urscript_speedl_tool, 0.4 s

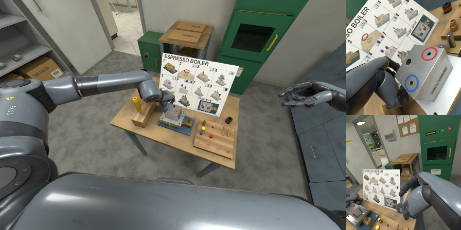R 398 307 274, -74 65 17, 22 0 98, 8, tips 17 29 123, 25 63 125, 6 44 75, -13 40 66. L -34 538 428, -11 99 8, -67 -1 -75, 0, tips 17 -34 108, 25 -54 109, 6 -45 65, -13 -42 58. Base. Head 5 56. Camera 1436, 0 83 56, 100 0 0

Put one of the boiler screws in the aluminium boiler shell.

speedl(in_tool([0.000, 0.000, 0.000, 0.00, 0.00, 0.00]), a=5) # right
rq_move(233) # right
set_thumb([0.000, 0.000, 0.000]) # right
set_index([0.000, 0.000, 0.000]) # right
set_middle([0.000, 0.000, 0.000]) # right
set_ring([0.000, 0.000, 0.000]) # right
speedl(in_tool([0.001, 0.000, 0.010, 0.00, 0.00, 0.00]), a=5) # left
rq_move(255) # left
set_thumb([0.000, 0.000, 0.000]) # left
set_index([0.000, 0.000, 0.000]) # left
set_middle([0.000, 0.000, 0.000]) # left
set_ring([0.000, 0.000, 0.000]) # left
set_base([0.000, 0.000, 0.000])
set_head([0.00, 0.00])
